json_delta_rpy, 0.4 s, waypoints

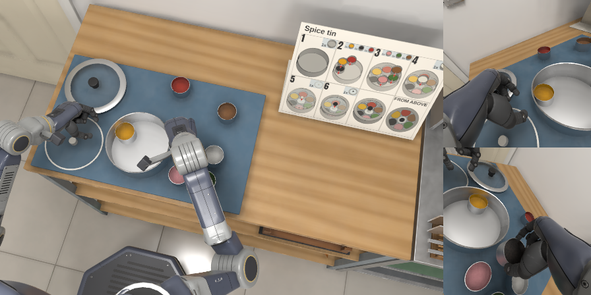R 505 -127 139, 0 0 -100, 86 51 0, 36, tips 15 11 124, 15 78 125, 6 45 63, -10 42 57, -22 41 51. L 504 125 116, 6 -39 -92, -99 7 -9, 20, tips 15 -22 124, 15 -70 125, 6 -44 74, -9 -40 66, -21 -39 59. Base. Camera 164 -326 1212, 31 7 -95, 23 -97 0

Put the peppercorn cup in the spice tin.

{"right": {"position": {"x": -18.7, "y": 93.1, "z": -0.4}, "rotation": {"roll": 0.4, "pitch": -0.1, "yaw": 1.2}, "grip": 0.22, "thumb": {"thumb_x": 0.8, "thumb_y": 13.2, "thumb_z": -1.0}, "index": {"index_x": 1.1, "index_y": -11.9, "index_z": -1.2}, "middle": {"middle_x": 0.0, "middle_y": 0.0, "middle_z": -0.1}, "ring": {"ring_x": 0.2, "ring_y": 0.8, "ring_z": -0.9}, "little": {"little_x": 0.4, "little_y": 0.0, "little_z": -0.2}}, "left": {"position": {"x": -16.3, "y": 42.1, "z": -9.6}, "rotation": {"roll": -11.4, "pitch": 2.5, "yaw": 11.2}, "grip": 0.22, "thumb": {"thumb_x": 0.0, "thumb_y": 0.7, "thumb_z": 1.0}, "index": {"index_x": -0.1, "index_y": -1.4, "index_z": 0.1}, "middle": {"middle_x": -0.1, "middle_y": 0.5, "middle_z": 0.5}, "ring": {"ring_x": -0.2, "ring_y": -0.8, "ring_z": 0.5}, "little": {"little_x": 0.6, "little_y": -0.4, "little_z": 0.5}}}
